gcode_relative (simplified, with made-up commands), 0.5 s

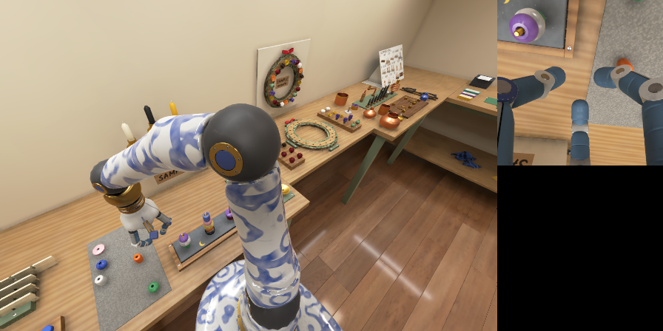R 401 162 135, 0 0 -100, 37 93 0, 31, tips 0 -24 147, 20 12 146, -21 12 146. Base. Camera 6 101 682, 58 -43 -69, -60 -80 0

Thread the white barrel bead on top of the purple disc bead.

G91 G1 X14.7 Y112.0 Z-32.9 A-0.1 B-0.1 C3.2 S32.1
